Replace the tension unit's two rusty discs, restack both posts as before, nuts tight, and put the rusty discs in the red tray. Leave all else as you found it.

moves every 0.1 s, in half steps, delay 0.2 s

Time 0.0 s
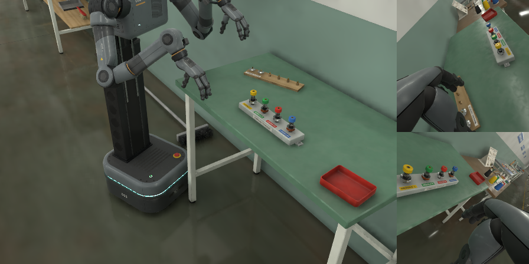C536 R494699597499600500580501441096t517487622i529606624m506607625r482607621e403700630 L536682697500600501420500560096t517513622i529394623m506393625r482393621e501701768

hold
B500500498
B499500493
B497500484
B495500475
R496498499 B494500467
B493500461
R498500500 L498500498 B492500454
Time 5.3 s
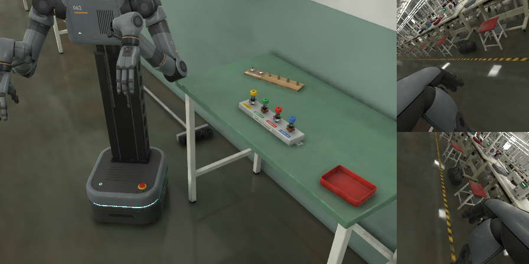C536 R324699558500600501494501400096t517487622i529606623m506607625r482607621e302700653 L431682578501600500507500600096t517513622i529394623m506393625r482393621e472702645

B574504558
B574504556
L502500502 B574504557
B572504557
B570504555
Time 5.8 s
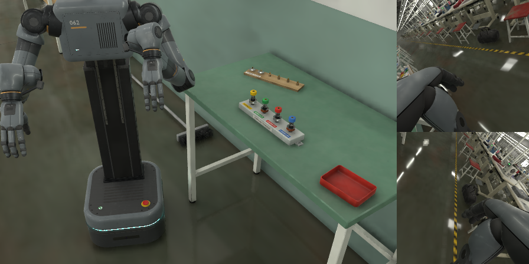C536 R358699507500600501516501401096t517487622i529606623m506607625r482607621e315700594 L458682550501600500485500599096t517513622i529394623m506393625r482393621e481702624

B569504554
B566504551
B563503548
B561503545
B557503543
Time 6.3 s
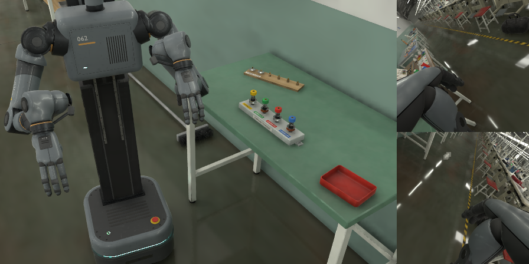C536 R400699467499600501537501407096t517487622i529606623m506607625r482607621e340700543 L489682530500600501464499593096t517513622i529394623m506393625r482393621e496702608

B552502540
B549502535
B544501531
B538501528
L498498502 B533501523
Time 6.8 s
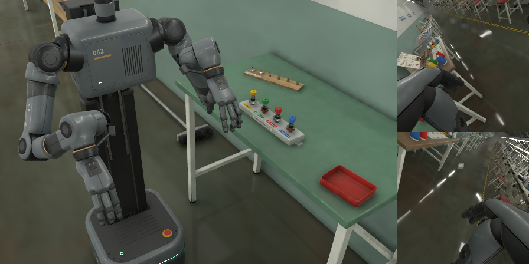C536 R442699439499600500553501415096t517487622i529606623m506607625r482607621e371700501 L518682518500600501448499585096t517513622i529394623m506393625r482393621e512702595

B527501520
R498498502 L498498502 B521500514
R496498501 Le507496504 B515500509
L496498501 B510500506
B504500505
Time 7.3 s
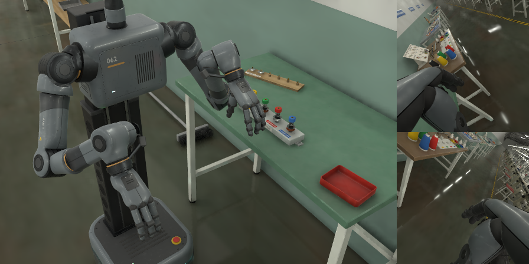C536 R462699430499600500559501419096t517487622i529606623m506607625r482607621e384700488 L531682514500600501441499581096t517513622i529394623m506393625r482393621e518702591

B501500508
B500500516
B500500527
R504500501 B499500537
L504502503 B500500546
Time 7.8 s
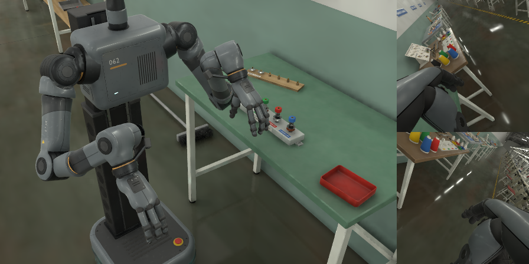C536 R466698429499600500561500421096t517487622i529606623m506607625r482607621e387700485 L534682514500600501440500580096t517513622i529394623m506393625r482393621e520702591

B500500553
R502500502 B500500560
Le495504495 B500500565
B500500572
B499500576
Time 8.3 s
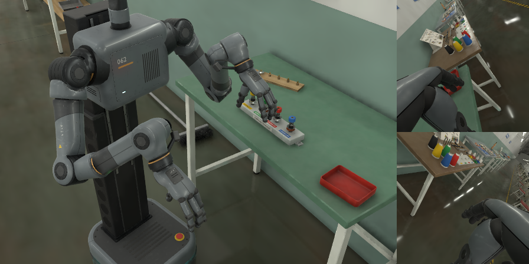C536 R491699438499600500574501433096t517487622i529606623m506607625r482607621e404700480 L543682534500600501427500568096t517513622i529394623m506393625r482393621e516702608

B499500579
R500498502 L499498504 B500500581
B500500582
L500500500 B500500582
R500500500 B499500580
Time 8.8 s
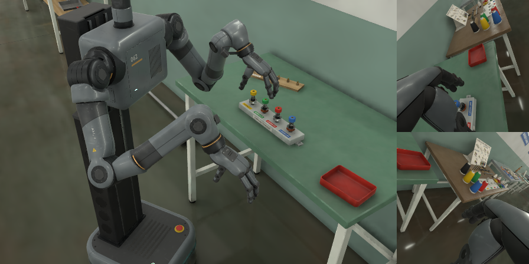C536 R527699462499600500590501456096t517487622i529606623m506607625r482607621e431700478 L549682569500600501411500545096t517513622i529394623m506393625r482393621e502702631

B499500576
B500500571
B500500566
L500500498 B500500559
B499501552
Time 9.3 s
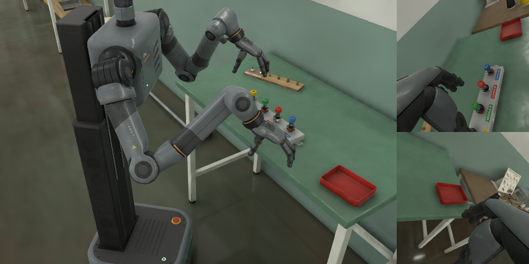C536 R557698500499600500599501486096t517487622i529606623m506607625r482607621e464700485 L545682608500600500401500515096t517513622i529394623m506393625r482393621e479702653

R498500498 B499501544
B500501535
L500498498 B500501525
R500500498 L503500496 B500501515
R499500496 Le501496506
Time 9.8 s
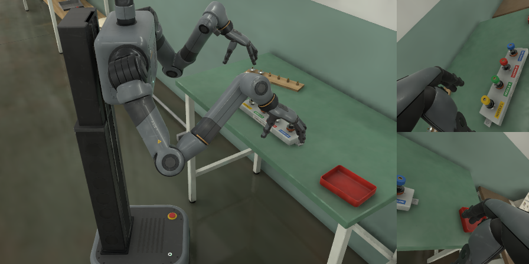C536 R567699522499600499600501502096t517487622i529606623m506607625r482607621e475700491 L538682627500600500400500499096t517513622i529394623m506393625r482393621e468702660

hold
hold
hold
L500500500
hold
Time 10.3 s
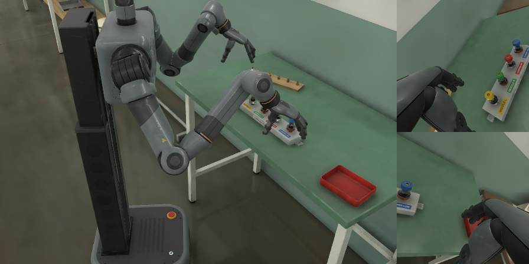C536 R568699525499600500600501505096t517487622i529606623m506607625r482607621e477700493 L537682629500600500400500496096t517513622i529394623m506393625r482393621e466702662

hold
B500500500
hold
Rr501490501
Rr504458495
Rr505437468
Rr503451449
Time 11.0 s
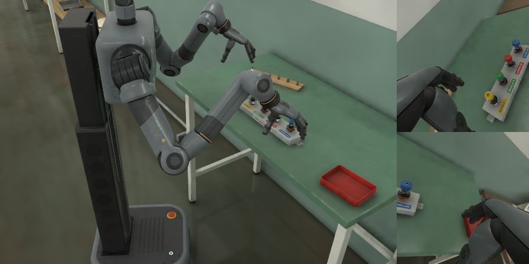C536 R568699525499600500600501505096t517487622i529606623m506607625r483599622e477700492 L537682629500600500400500496096t517513622i529394623m506393625r482393621e466702662

Rr501479456
Rr500497478
Rr500500492
hold
Lm500502500
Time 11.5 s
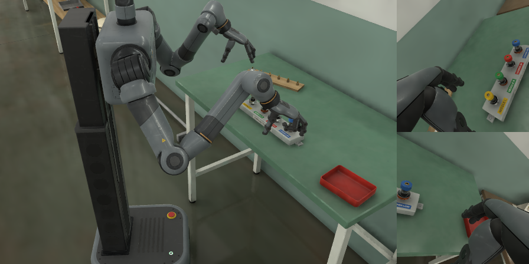C536 R568699525499600500600501505096t517487622i529606623m506607625r487540568e477700493 L537682629500600500400500496096t517513622i529394623m506393625r482393621e466702662

Lm500519499r501511501
Lm500544486r504542495
Li500501500m500554464r505562468
Lm500540458r503549450
Lm500517471r501522458
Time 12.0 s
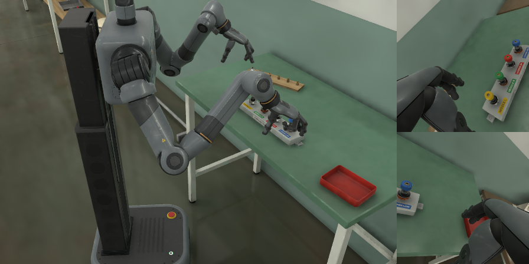C536 R568699525499600500600501505096t517487622i529606623m506607625r487540567e477700492 L537682629500600500400500496079t517513622i529395624m506439608r486439612e466702662

hold
Lm500501494r500501493
Rt500501500 Li500501501m500500495r500499495
R504500509500504500500t500506502i499494501m500494500 L509506498500502500500t500494502i499511502
R509500524500508500500t500511502i499489501m500488500 L525514495500504500500t500489502i498516500
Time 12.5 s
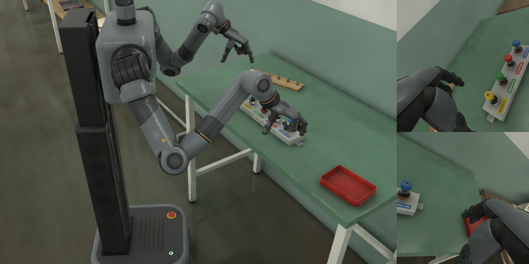C536 R568699525499600500600501505096t517487622i529606623m506607625r487540567e477700492 L537682629500600500400500496070t517513622i529395624m506456576r487461568e466702662

R519502549500516500500t500514501i499489500m500488500 L549526491500506500500t500488501i499513498
R529504571500526500500t500511500i499488500m500488500 L570538485498510500500t500489499i499510492
R534506584500530500500t500509499i499488500m500488500 L583546484498514500500t500490494i499511486
R536506589500530500500t500511500i499487500m500488500 L587548481498514500500t500488486i499511487
R534504588500532500500t500514500i499488500m500488500 L587546481500512498500t500489485i500503493
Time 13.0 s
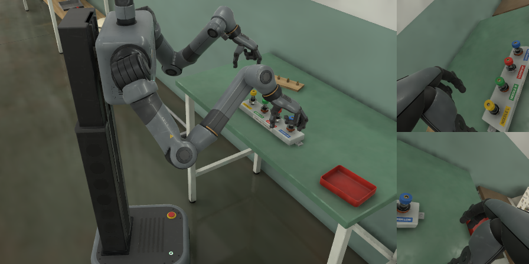C536 R574699539499600500599501487067t517504624i527587625m506589625r487540567e486699502 L551690626499600500400499504041t517496622i527419616m506456575r487460567e470700661

R533502590500532498500t500506500i500498500m500498500e550474569 L585548480500514498500t500491490i500503498
R533504590500530498500t501522497i499491499m500491498r500500498e555460550 L573540484498512498500t500497500i500505498
R534504588500530498500t500501500i500497500m500495500r500500501e562446535 L553530488498508498500t501488499i499516495m500500497r500500498
R528502573500526500500t500501500m500498500r500500501e554446527 L530516492498504498500t501495498i500504499m500500499r500500499
R521500551502518500500t499494501m500500501e540456522 L511506494t501487495i500507498m500500498r500500498
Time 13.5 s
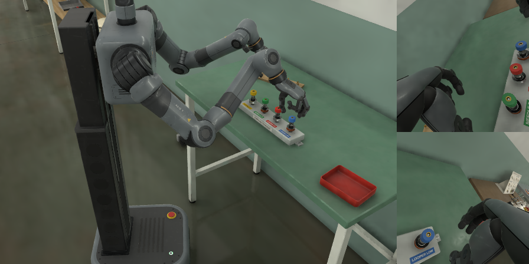C536 R583701561499600499592500462035t517524623i526575624m506576624r487540566e497693516 L570701622499600500401499514024t517483610i526427608m506456575r487460566e477698659

R511500529502510498500e520476512 Lt499505500i501492503m500500502r500500501
Rt500499500e507492504 L498498500t499507501
Lr500500502
R500500498500500500500
R500500500 Li500499500
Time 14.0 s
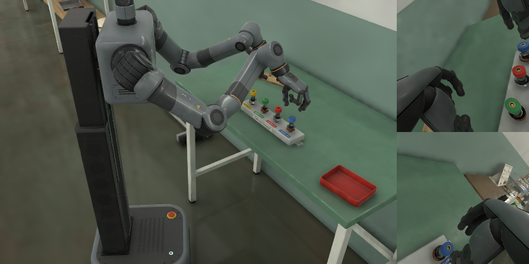C536 R587701571500600500587500451040t517519624i526575625m506575625r487540567e506684521 L573702621500600500401500515021t517480608i526427609m506456575r487460566e478697658

hold
R500512500
R501532496
R501550496
R501560496
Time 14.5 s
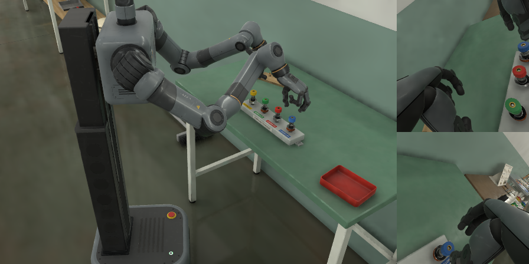C536 R587703571500600500587500451040t517519623i526575625m506575625r487540567e506684521 L573702621500600500401500515024t517482608i526426609m506456575r487460567e478697658

R500556498
R500540500
R500520500
R498508500
hold
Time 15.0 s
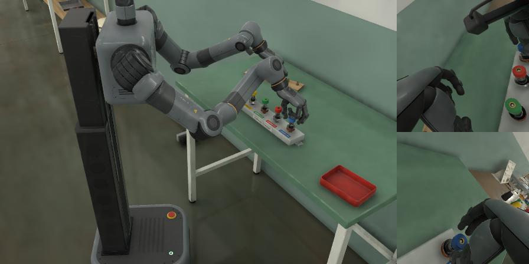C536 R587716570500600499587500451040t517519623i526575625m506575625r487540567e503688520 L573702621500600500401500515024t517482608i526426609m506456575r487460567e478697658

Rm500499500
Rt500505500i500495500m500495500
Rm500495500
Ri500495500m500495500
Rt500504500i500495500m500495500
Rt500504500i500495500m500495500
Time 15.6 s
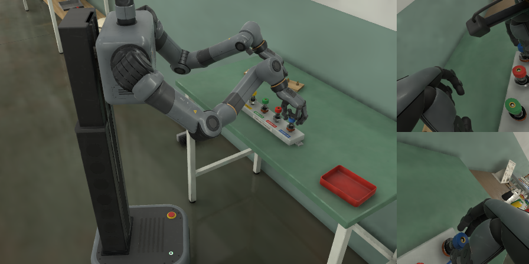C536 R587716570500600500587500451031t517523624i526570625m506570625r487540567e502689520 L573702621500600500401500515024t517482608i526426609m506456575r487460567e478697658

Rt500504500i500495500m500495500
Rt500499500i500495500m500495500
Ri500495500m500495500
Ri500500499m500494500
R500500500t500502500i500498500m500499500
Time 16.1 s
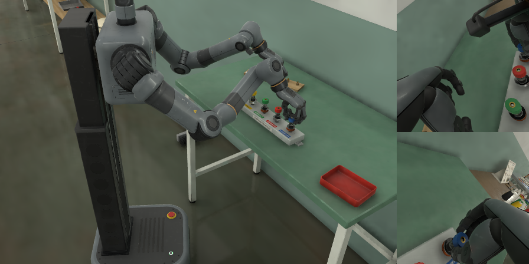C536 R587716570500600500587500451023t517525624i525565625m506563625r487540567e502689520 L573702621500600500401500515024t517482608i526426609m506456575r487460567e478697658

Rt501518495i499491497m500493496r500500498
Rt503529490i499485495m500488493r500500497
R500500500500492500500t503526492m500489495r500500497
R500498500500478500500t503528490i499485494m500488494r500500497
R500498500500462500500r500500497
